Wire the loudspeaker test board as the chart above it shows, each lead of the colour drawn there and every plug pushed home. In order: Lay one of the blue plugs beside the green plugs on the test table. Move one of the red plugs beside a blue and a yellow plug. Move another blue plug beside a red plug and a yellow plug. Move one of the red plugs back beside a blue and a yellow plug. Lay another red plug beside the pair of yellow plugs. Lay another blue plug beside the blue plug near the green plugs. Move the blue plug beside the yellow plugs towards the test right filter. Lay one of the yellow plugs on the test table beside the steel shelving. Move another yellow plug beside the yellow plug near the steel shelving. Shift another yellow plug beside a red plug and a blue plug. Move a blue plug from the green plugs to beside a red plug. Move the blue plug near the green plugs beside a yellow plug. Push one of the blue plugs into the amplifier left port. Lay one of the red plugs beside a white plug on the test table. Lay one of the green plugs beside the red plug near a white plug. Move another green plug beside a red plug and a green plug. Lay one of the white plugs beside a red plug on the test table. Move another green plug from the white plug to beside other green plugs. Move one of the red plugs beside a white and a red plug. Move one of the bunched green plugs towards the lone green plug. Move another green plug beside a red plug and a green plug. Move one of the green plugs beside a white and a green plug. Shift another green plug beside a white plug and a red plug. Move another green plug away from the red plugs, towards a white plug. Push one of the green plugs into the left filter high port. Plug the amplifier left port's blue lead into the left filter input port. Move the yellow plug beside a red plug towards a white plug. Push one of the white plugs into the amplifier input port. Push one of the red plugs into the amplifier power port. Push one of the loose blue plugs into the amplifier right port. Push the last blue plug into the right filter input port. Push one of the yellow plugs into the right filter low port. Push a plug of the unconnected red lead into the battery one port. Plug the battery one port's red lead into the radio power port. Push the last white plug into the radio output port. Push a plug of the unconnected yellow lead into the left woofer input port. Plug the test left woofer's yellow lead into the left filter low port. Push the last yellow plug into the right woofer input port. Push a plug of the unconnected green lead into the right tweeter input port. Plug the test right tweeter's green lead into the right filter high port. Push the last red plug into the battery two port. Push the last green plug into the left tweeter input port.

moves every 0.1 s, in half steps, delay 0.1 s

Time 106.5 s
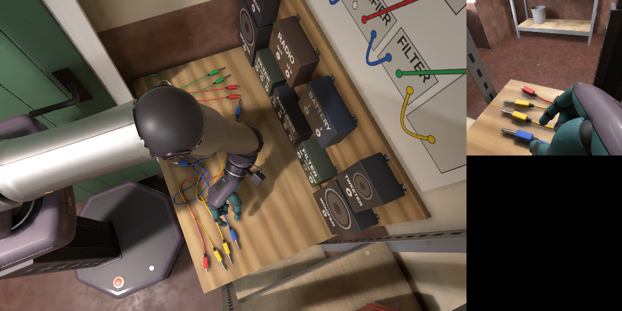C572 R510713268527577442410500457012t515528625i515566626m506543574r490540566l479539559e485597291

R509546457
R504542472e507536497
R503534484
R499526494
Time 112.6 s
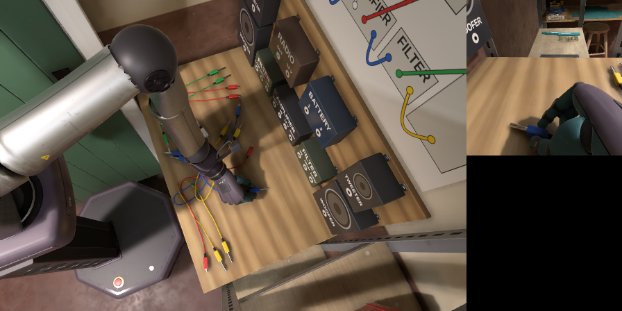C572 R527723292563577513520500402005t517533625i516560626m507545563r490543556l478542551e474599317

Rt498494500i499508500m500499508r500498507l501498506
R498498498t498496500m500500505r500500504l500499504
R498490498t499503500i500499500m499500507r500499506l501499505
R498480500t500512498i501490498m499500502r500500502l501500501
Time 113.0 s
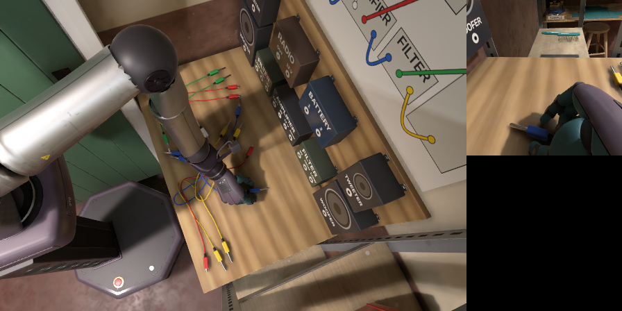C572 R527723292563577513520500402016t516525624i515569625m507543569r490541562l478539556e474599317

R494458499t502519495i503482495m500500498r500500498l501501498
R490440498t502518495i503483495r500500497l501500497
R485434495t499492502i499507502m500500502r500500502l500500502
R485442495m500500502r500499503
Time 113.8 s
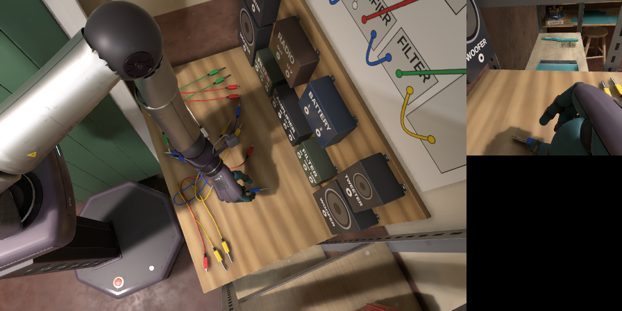C572 R524710292563577513520500402011t515528624i515566625m506543572r490540565l479539559e470586315

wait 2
R495498503500496500500t500501500i500501500
R490498510500490500500t500505499i500496499
R483496525500480500500t501500500i500501500
R476494538500470500500t500503499i500497499
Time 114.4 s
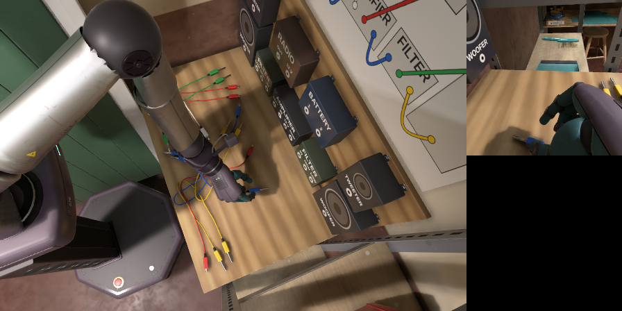C572 R524710292562577514522500402011t515529624i515567625m507543574r490540566l479539559e470586316

R469494551500460498500t501507499i501494499m500500497r500500497l500500498
R463492562500454498500t501511497i501489497
R460492567500450500500i501491498m500500497r500500497l501500497
R457492571500448500500t499492502i499506502m500500502r500500502l500500502
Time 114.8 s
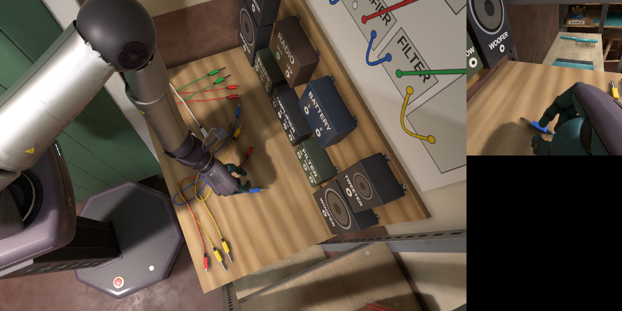C572 R520709300559577525539500408001t516536623i516560623m507543571r490540563l479539558e468585318

R456492573500446500500l500500502
R456492573502446500500
R459492571502446500500m500501502r500500501l500500501
R459492569502448500500
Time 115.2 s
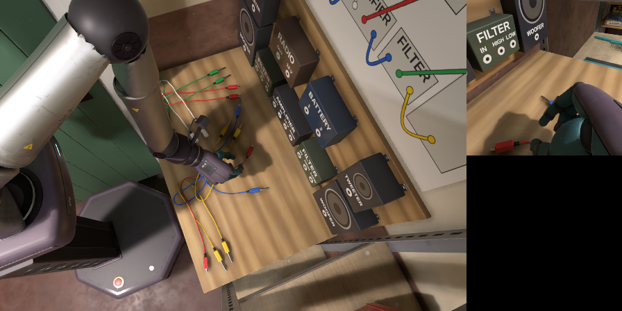C572 R513708312550577540563499423010t515529624i515565625m507543573r491540565l479539559e466584320

R462492566502452498500
R465492558502456498500e492498511
R474494546500466500500e492498509
R481494531500476500500e493498507
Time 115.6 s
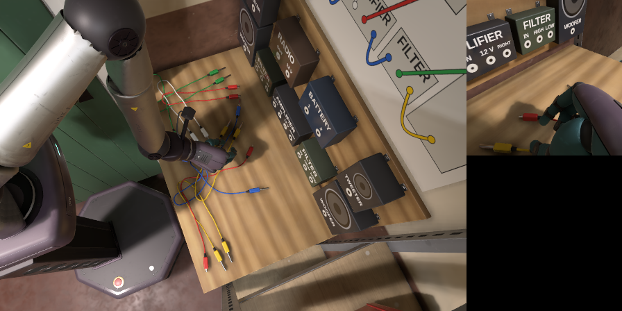C572 R507707323537576552582500442012t515528625i515566625m507544575r491540566l479539560e465583321

R489496516500486500500
hold
hold
hold
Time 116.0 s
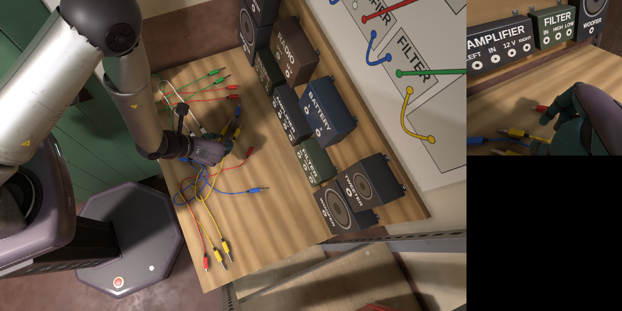C572 R504707327532577556587500451012t515528625i515566625m507544575r491540566l479539560e464583322

hold
R505504503t500501500i500499500
R514512509500498500500t500503500
R527526520500496500500t500502500i500498500
R539536528500494500500
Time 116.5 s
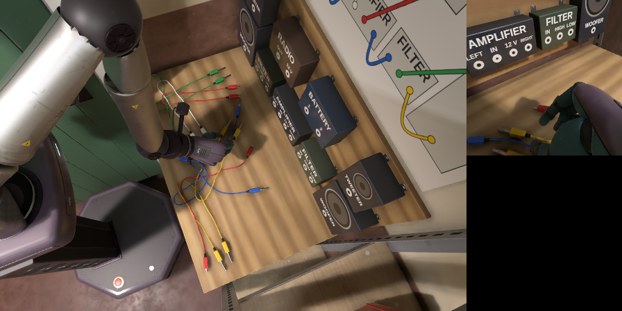C572 R505707328531576556588500452011t515529625i515565625m507544575r491540566l479539560e464583322

R546546536500492500500
R548548536
R538548532500494500500
R528546524
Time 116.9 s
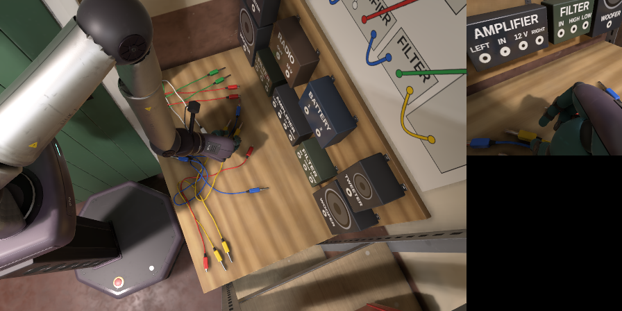C572 R511714333529577557589500455009t515530625i515564625m507544575r491540566l479539560e466589323

R517540516
R509534508
R504524503
R500516500
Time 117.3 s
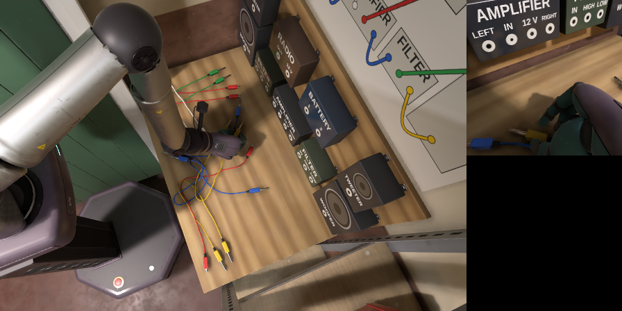C572 R515721337528577558590500456009t515530625i515564625m507544575r491540566l479539560e468596324

hold
hold
hold
Rt499505500i500495500
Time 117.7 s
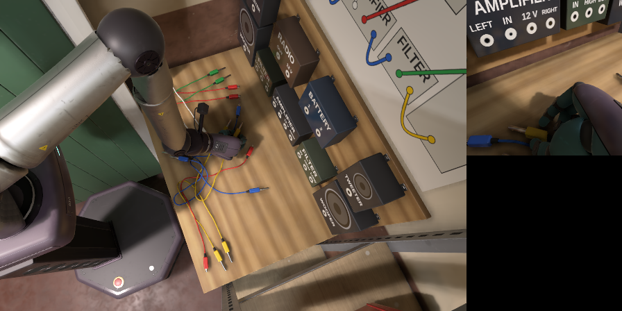C572 R515722337528577558590500456009t516530625i515564625m507544575r491540566l479539560e469598324

hold
Rt499505500i500494500
Rt499506499i501494500
Rt499507499i501494500
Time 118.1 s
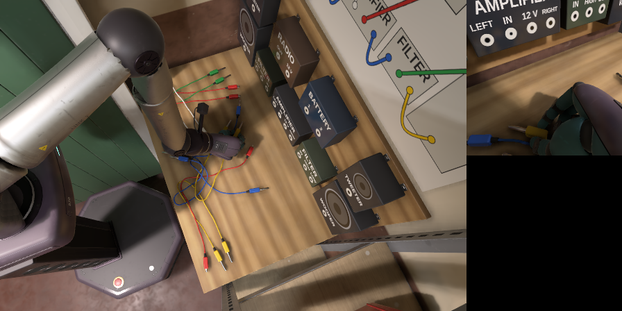C572 R515722337528577558590500456004t516532625i516559626m507544575r491540566l479539560e469598324

Rt499507498i501494498
Rt500516495i502486495m500500497r499500498l500500498
Rt501525491i504478491r500500497l501500497
R500500498t501526490i504477490m500500497
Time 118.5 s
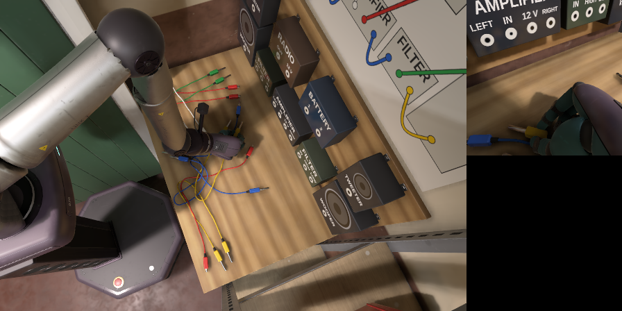C572 R515722337528577558590500456002t516533625i516556626m507544573r490540565l478539559e469598324

R500496498m500500497r500500497l501501497
R498488498m500500497r500500497
R499476496m500500497l500500498
R497468493m500500497r500500497l500500498
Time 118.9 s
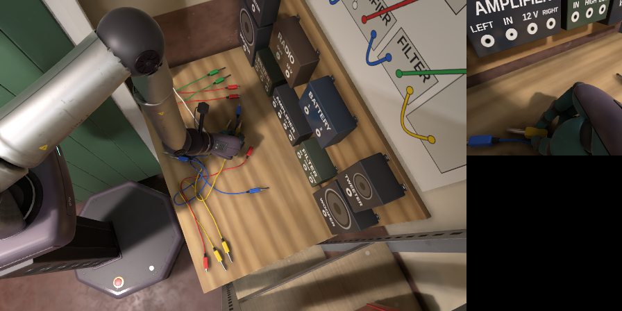C572 R515722337528577558590500456001t515535625i518556626m507544569r490540561l479540555e469598324

R497466493
R497472493m500500497r500501497l500501498
hold
Rm500500497l500501498
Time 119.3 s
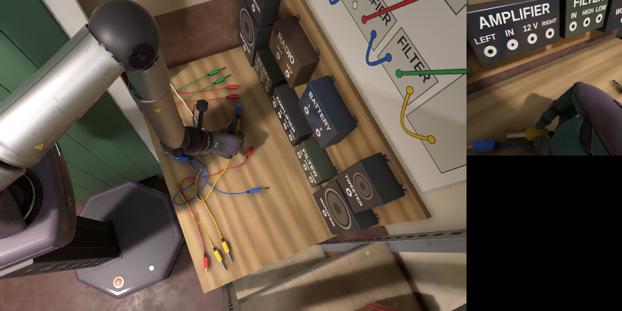C572 R515717337528577558590500456000t511535624i518556626m507544566r491540558l479541553e468593323

Rr499501499
hold
R498498498
Rm500501499r500502499
R502494492500502500500
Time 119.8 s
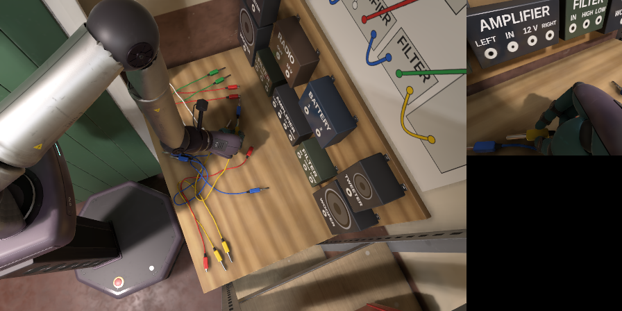C572 R515717337528577558590500456000t511536624i518556626m507544564r490541557l478541551e468592323

R506486481500508500500e496490501
R514474460500518500500e495478495
R525462438502530500500e494466489
R532454417502540500500
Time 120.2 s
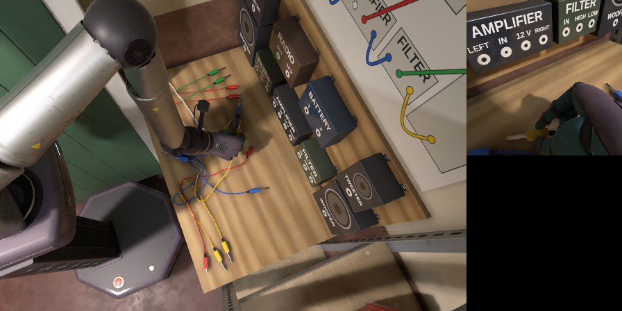C572 R516715333531577556588500452000t511536624i518556626m507545563r490543556l478541551e467591323

R532452405500548500500
R527456399500552500500
R520462402500554500500
R515468407500554500500
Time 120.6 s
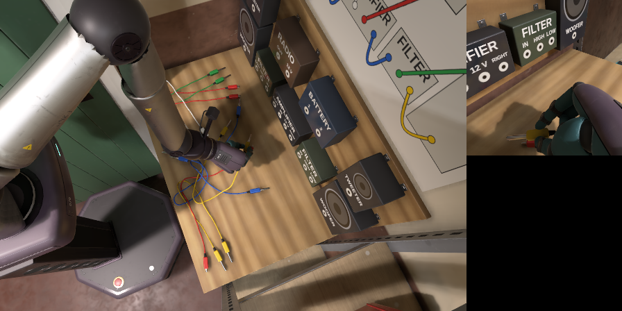C572 R522708319544576547573500432000t510536624i518556626m507545563r490543556l478541551e466584320

R510474410500554500500
R509478416500554500500
R506484422500554500500
R505488427500554500500
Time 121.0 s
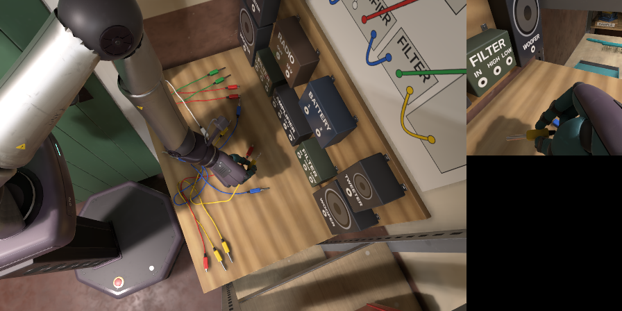C572 R524704306554576534553500415000t510536624i518556626m507545563r490543556l478541551e465580319

R506492432500554500500
R507496434500554500500
R511500435500554500500
R513506435500554500500
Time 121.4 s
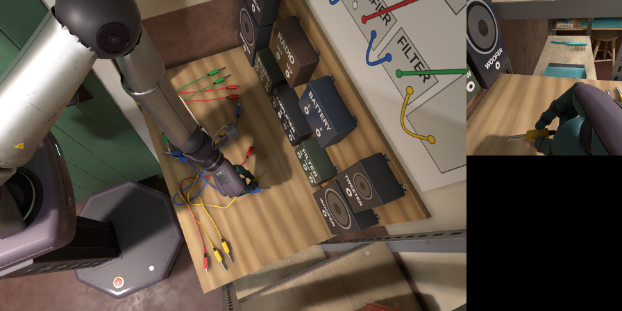C572 R526702294563576515524500403000t510536624i518556626m507545563r490543556l478541551e464580319

R515510436500554500500
R516516434500554500500t508524492
R518520430500554500500
R519526426500554500500
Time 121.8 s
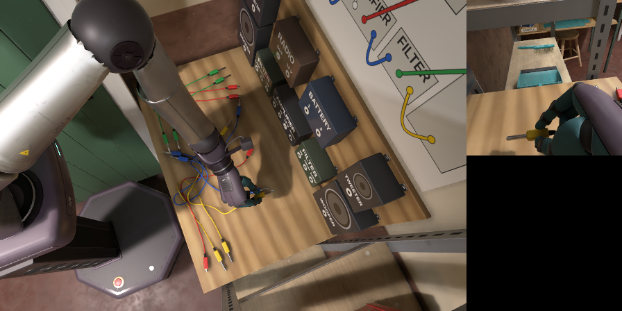C572 R528704283565576497495500400000t510536624i518556626m507545563r490543556l478541551e469582315

R518528422500554502500
R515536417500554502500
R513540415500554500500
R510548412500552500500
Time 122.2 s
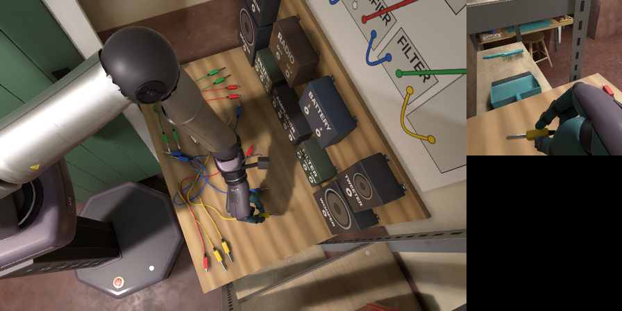C572 R531709270561576478466500406000t510536625i518556626m507545563r490543556l478541551e476588307

R508554414500550500500
R506556422502542500500
R509554437502530500500
R509544455500518500500
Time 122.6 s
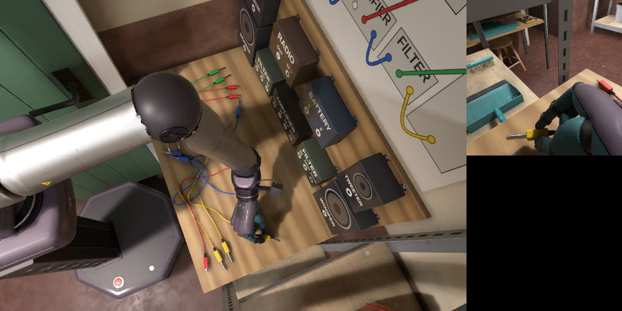C572 R533717257553576463443500418000t510536625i518556626m507545563r490543556l478541551e483599298

R510530471
R508518483t504512497i500488496
Rt501500500i500499500
Rt499498500i500502500
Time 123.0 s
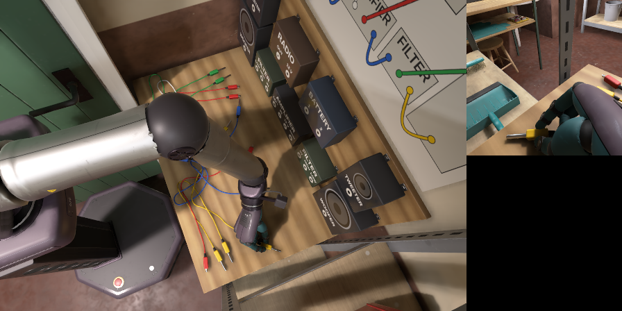C572 R534722252551576460438499421001t511536625i518557626m507545563r490543556l478541551e486605293

Rt500496500i501503500
Rt500490500i499509499m500499503r500499502l500499502
Rt502489499i499509498m500499507r500497503l501497503
Rt502489500i497506499m500498507r500499505l500498505
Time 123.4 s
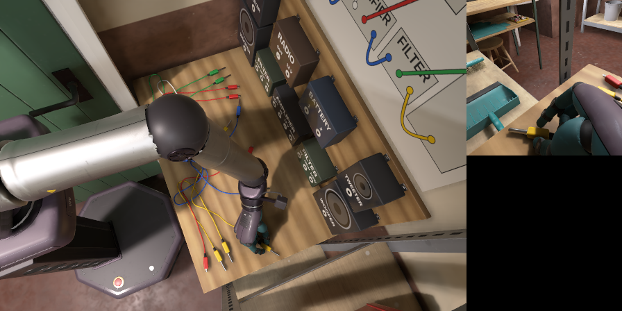C572 R534722252551576460438499421007t513532624i518564626m507544564r490542557l478541552e486606293

Rt502491500i498501500m500499507r500499503l500499503
R498496502m499500505r500500502l500500502
R498488502t501497500m500500502r500500502l501500502
R496470501t500501500m500501502r500500502e495474505
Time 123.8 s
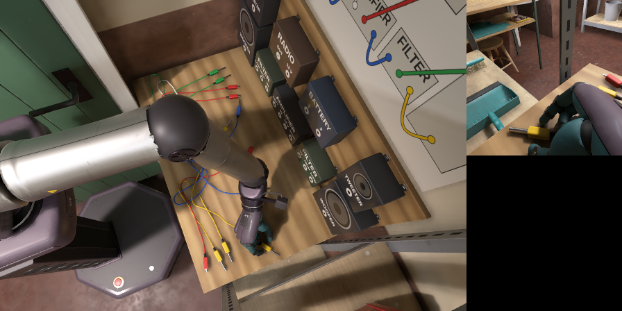C572 R535722252551576460439499421018t515522624i516567626m506543573r490541561l478539556e486606293

R493446505t500504500m500500501r500500502e490452508
R489434506t499505501r500500502l500500502e486440507
R488434508t499504500r500500502e485438503
R489450506r500500502e487454503
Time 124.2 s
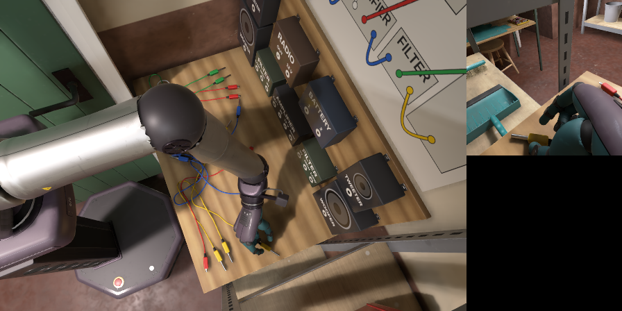C572 R534715253551576460439499421014t515526624i516567626m506543574r490541564l479539558e485600294

Rt500501500
Rr500499501
hold
hold
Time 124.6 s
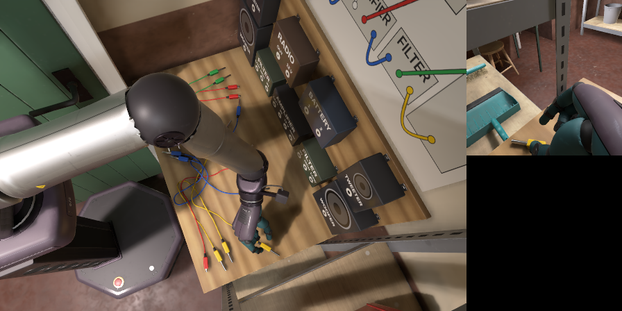C572 R533710254551576460439499421013t515527624i516567626m506543574r490540566l478539559e483594294

R491498502500506500500i499499500
R482496509500510500500
R466494515502520498500
R452492523502528498500
R437490530500538498500
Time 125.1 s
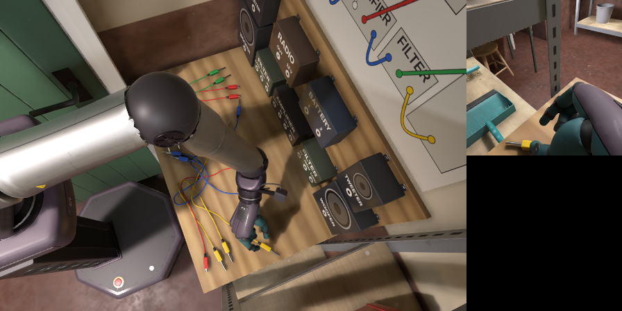C572 R530710255548576457434500425012t515527624i515566626m506543574r490540566l478539559e483594294

R427490536500546500500
R420488541500550500500
R420488541502550500500
R422490539502548500500
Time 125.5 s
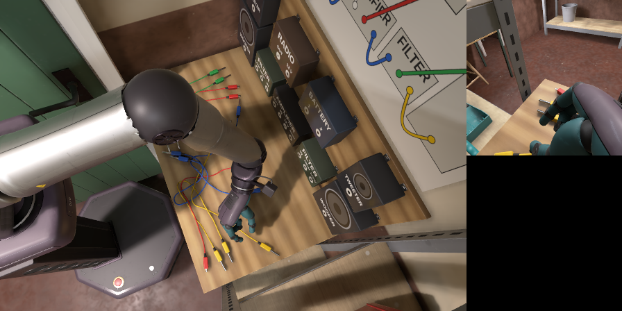C572 R518708260537576447418500443012t515527624i515566626m506543574r490540566l478539559e483593295

R430490532500542500500
R446494526500534500500
R462494517500524500500
R478496510
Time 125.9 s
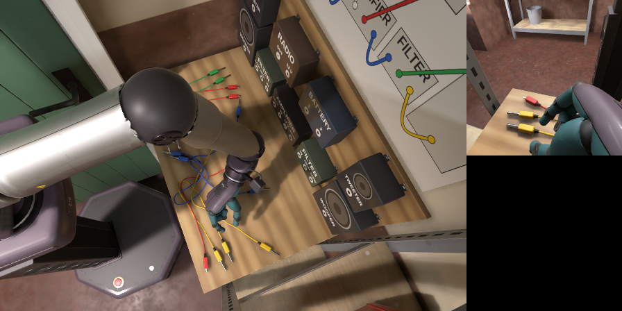C572 R508707265525576440408501462012t515527624i515566626m506543574r490540566l478539559e482591294

hold
hold
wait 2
R498506491t500501500i500499500
R497514483500496500500t500502500
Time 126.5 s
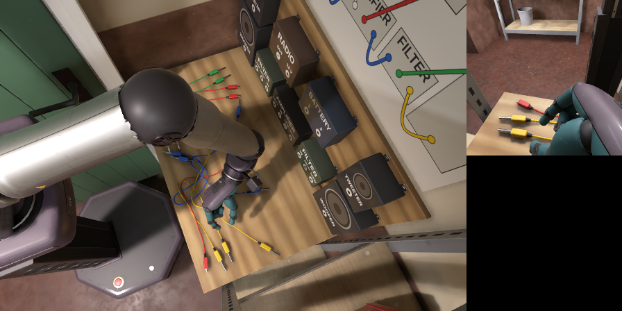C572 R506706266523576440406501466012t515527624i515566626m506543574r490540566l478539559e482591294

R495526466500492500500
R496538452500488500500t500501500e507520497
R495546444500486500500e509528496
R496550442500484500500e511534494
